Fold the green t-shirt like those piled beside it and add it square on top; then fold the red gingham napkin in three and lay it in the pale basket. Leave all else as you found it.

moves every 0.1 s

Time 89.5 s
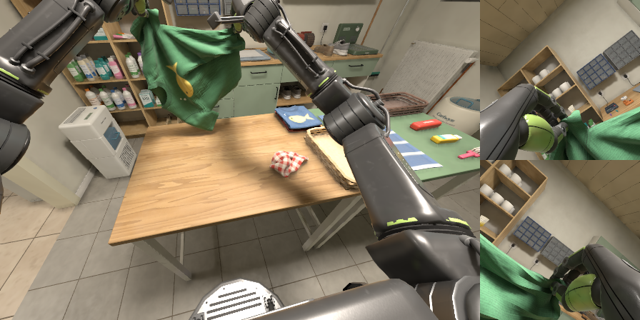C545 R501519423484562577488422561000t520548621i524559626m504552624r488550622l472552610e563547329 L438511407484563576513578438000t517452621i522439626m504445624r487447622l472446609e413533295 E488545

R502519490496500499500 L503520490496500499500
R503519488496500499500t500524486 L503519487496500499500
R503519486495500499500 L504518484496500499500
R503518484495500499500 L503518481496500499500
R503518482496499499500 L504518479495500499500
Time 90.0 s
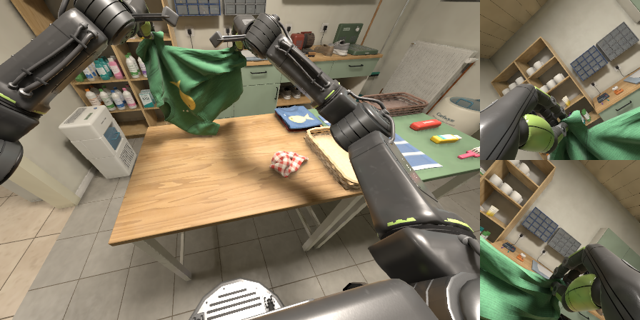C545 R502531416485569571486427567000t520548621i524559626m504552624r488550622l472552610e570552328 L440522400485568571514573433000t517452621i522439626m504445624r487447622l472446609e407539293 E488545

R504518481496500499500 L504517479495500499500
R504517481495500499500 L505517479495500499500
R504518481495500499500 L505518479495500499500e490505494
R504518482495500499500 L504517480495500499500e490503493
R503518483495500499500 L504517481495500499500
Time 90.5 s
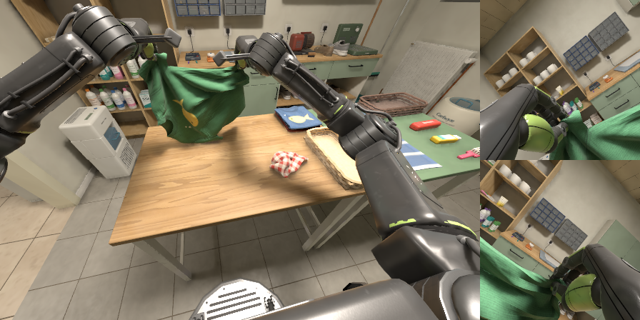C545 R505542406486575565485433573000t520548621i524559626m504552624r488550622l472552610e576557327 L442533389486575565515566427000t517452621i522439626m504445624r487447622l472446609e400542289 E488545

R503517484495500499500 L504518482495500499500
R503517484495500499500 L503518482495500499500
R503516484495500499500 L504518483495500499500
R504516484495500499500 L504517483496500499500
R504517484495500499500e508504497 L504517483496500499500
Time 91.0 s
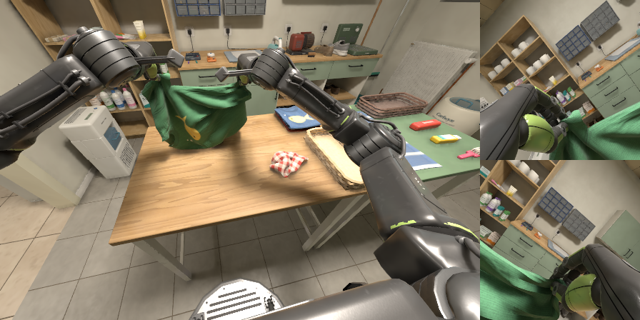C545 R506552398488580558484441579000t520548621i524559626m504552623r488550622l472552610e581562325 L444544379488580558517560421000t517452621i522439626m504445624r487447622l472446609e396546287 E488545

R503517484495500499500e508503497 L504517483495500499500
R503516484495500499500 L503517483495500499500
R503516484495500499500 L503518483495500499500e493503494
R503516484496500499500 L504518482495500499500
R503517483496500499500 L504516482495500499500
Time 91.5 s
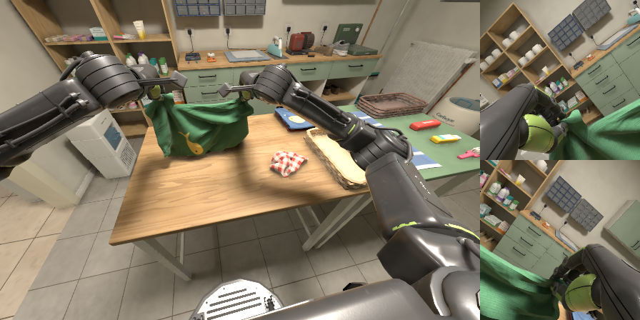C545 R508562389489585551483448584000t520548621i524559626m504552623r488550622l472552610e585564323 L446554370489585551518552417000t517452621i522439626m504445624r487447622l472446609e393549284 E488545

R504517483495500499500 L504517483495500499500
R504515484495500499500 L504517483495500499500
R503515484495500499500 L504517483495500499500
R503516483495500499500 L503517482495500499500
R503516483495500499500 L504517482495500499500
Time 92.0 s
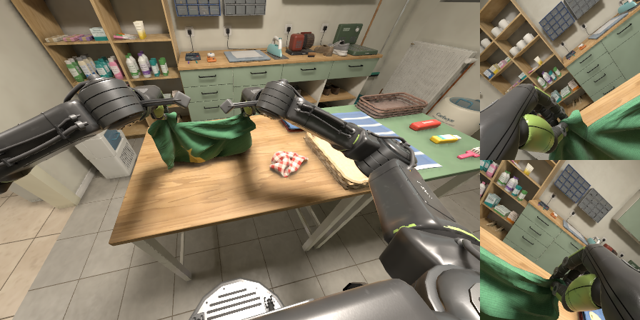C545 R510571381491589544482455587000t520548621i524559626m504552623r488550622l472552610e588568321 L448563361491589544519545413000t517452621i522439626m504445624r487447622l472446609e391553282 E488545

R503516484495500499500 L504517483495500499500
R504515484494500499500 L504517483495500499500
R504515483494500499500 L503518482494500499500
R503515483495500498500 L503517482494501499500e497502496
R503516483495500498500 L504517483495500499500
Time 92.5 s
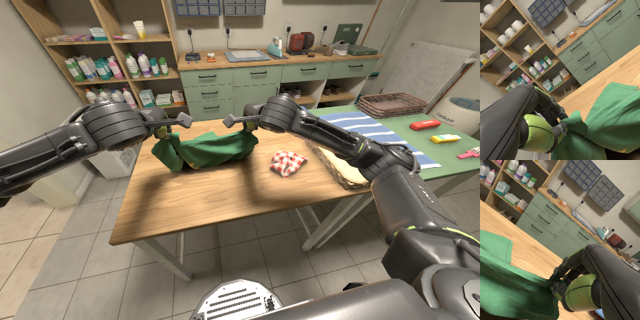C545 R512582371493594534481465592000t520548621i524559626m504552623r488550622l472552610e591572319 L450575351493594534519534408000t517452621i522439626m504445624r487447622l472446609e389556280 E488545

R503516483494500499500 L504517483495500499500
R503515484494500499500e506503497 L504517483494500499500
R504515484494500499500e505502497 L503517483493500499500
R504515483494500499500 L504517482493500498500
R503516482493500498500 L504517482494500498500
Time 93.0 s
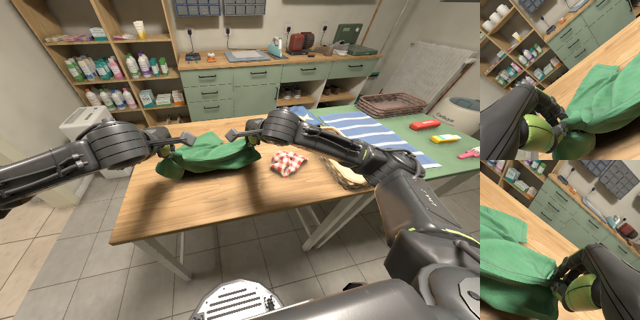C545 R514591362495597523480476595000t520548621i524559626m504552623r488550622l472552610e594574317 L452585341495597523520523405000t517452621i522439626m504445624r487447622l472446609e388559279 E488545

R503516483493500498500 L504517483494500499500
R503516483493500499500 L504517482493500499500
R504515483493500499500 L504517482493500499500
R504514483494500498500 L504517483493500499500
R503514483495500498500 L504517483493500498500
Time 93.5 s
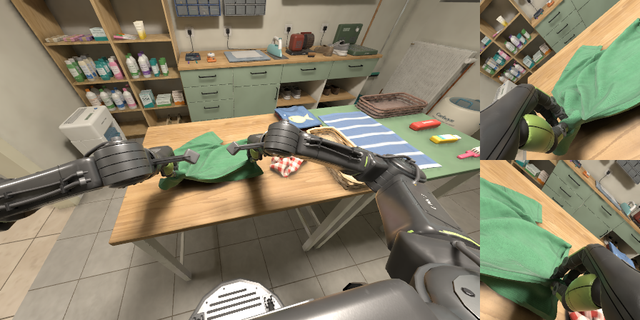C545 R516600352498599511480489597000t520549621i524559626m504552623r488550622l472552610e595577316 L454595331497599510521511403000t517452621i522439626m504445624r487447622l472446609e388564278 E488545

R503513483495500499500 L503517483493500498500e498504497
R504513484495500499500 L503517482493500499500
R504512484496500499500 L504517483493500499500
R503511484496500499500 L504517483493500498500
R502510486 L503516484494500498500
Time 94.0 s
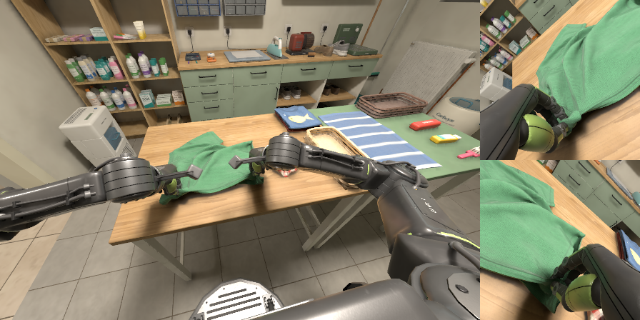C545 R518607343500600502480498598000t520549621i524559626m504552623r488550622l472552610e597580313 L456605321501600497521497402000t517452621i522439626m504445624r487447622l472446609e387567277 E488545

R502508488498500500500e504501497 L502514486494500499500
R502506490 L502510489495500499500
R502503493499500500500 L502507492497500499500
R501501496 L501503495
R500500498
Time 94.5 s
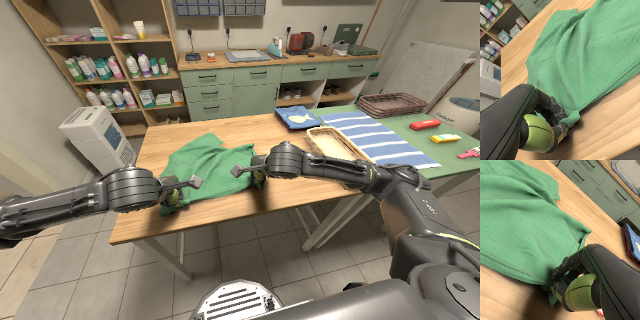C545 R519611339500600500480500598000t520549621i524559626m504552623r488550622l472552610e598581312 L457610316502599490521490403000t517452621i522439626m504445624r487447622l472446609e387570276 E488545

hold
hold
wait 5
Rt499520489i495480492m500495498r500501500l500501500 Lt502480489i498520492m500505498r500499500l500499500
R500498499t498507497i496489496m500501500r500505500l500505500 Lt500494497i498512496m500500499r500495500l500495500
Rt497486502i498502498m500510501r500510500l500509500 L500498499t498513503i498499499m500492501r500489500l500490500
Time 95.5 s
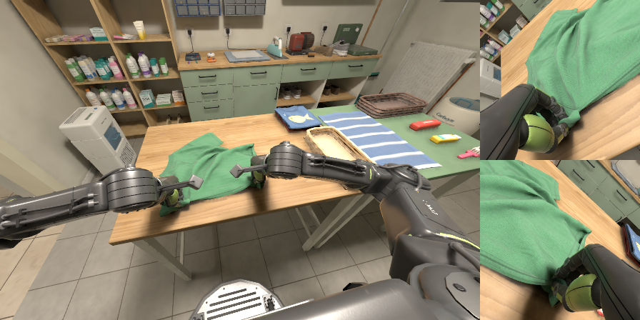C545 R519611339500600500480500598000t518549621i521560626m504552623r488552622l472554610e598581312 L457610316502599490521490403000t517452621i523439626m504445624r487446622l472444609e387570276 E488545

R500498499t497484503i500501499m500509502r500510500l500507500 Lt498516503i498498499r500492500l499491500
R500498499t496474503i500510499m501516501r500513500l500513500 L500498499t499525503i499490499m500486501r500491500l500492500
R500497499t498486502i500506500m500507501r500507500l501507500 L500497499t500513502i500494501m500495501r500495500l501495500
Rt499488501i500510500m500510500r500510500l500512500 Lt500511501i500491501m500492501r500490500l501490500
R500498500t500496500i500505500m500504500l500507500 L500498500t500504500i500495500r500493500
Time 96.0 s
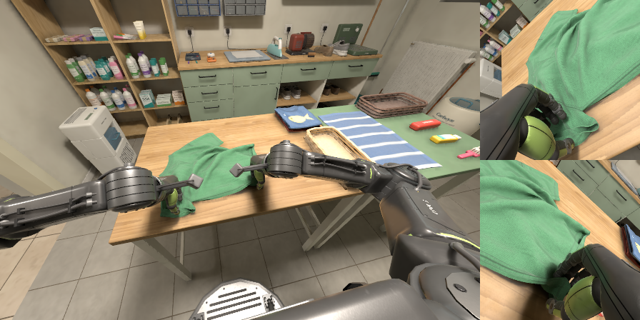C545 R519610339500600500480500598032t514523625i521570625m504570625r488569622l473571610e598580313 L457609316502599490521490403032t515477625i521430626m504430626r487430622l473428610e387570276 E488545

R500498500t500494500i500507500m500507500r500508500l500509499 L501498500t500506500i500493500m500493500r500492500l500492500
R500498499r500505500 L501498499
R500498499l500503500 L500498499t500503500
R500497499 L499497499
R501493499 L499493499
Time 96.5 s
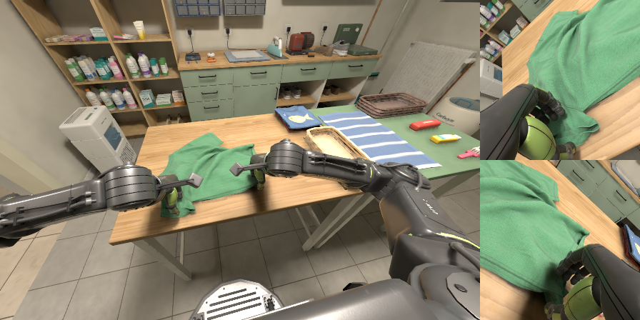C545 R518609339500600500480500598042t514518624i521575625m504575625r488576622l472578609e598580313 L457609316502599490521490403042t515481625i521425626m504425625r487424622l472423609e387569276 E488545

R501489499 L499489499
R502483500 L498484500
R503479500t501498500i500502500m500501500r500502500l500502500 L496480500t500502500i500498500m500498500r500498500l500498500
R504479500 L495479501
R504479500m500501500 L494479501m500499500
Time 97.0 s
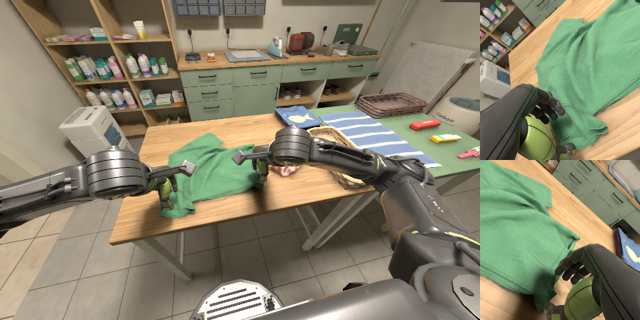C545 R520600339500600500480500598045t515517624i521576625m504576625r488577622l472579609e598576314 L455599317502599490521490403045t515483625i521423626m504423625r487423622l472421610e387565277 E488545

R505480501 L492480502
R505482502 L490481503
R506484503 L488482504
R506484504t500498500i500502500m500502500r500502500l500502500 L487483504501500501500t500502500i500498500m500498500r500498500l500498500e493489492
R506484505 L485484505e492489490
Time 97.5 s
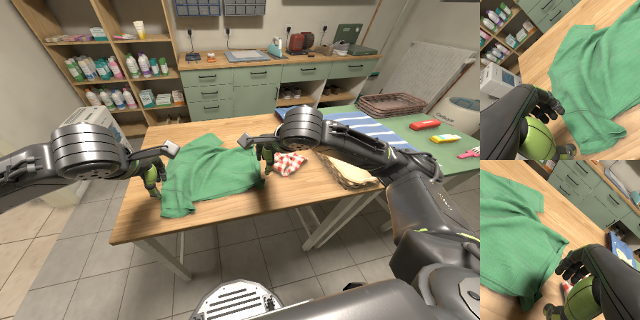C545 R523591341500600500480500598046t515516624i521577625m504577625r488578622l472580610e599572315 L450590319502600491521490403046t515484625i521422626m504423626r487422622l472420610e384559274 E488545

R507485506m500502500 L483484506502500500500l500498500
R507486508 L482484507502500500500
R507487509t500497500i500503500m500503500r500503500l500503500 L481485507502500501500t500503500i500497500m500497500r500497500l500497500
R508488510 L479487508502500501500
R508489511 L478488509502500500500
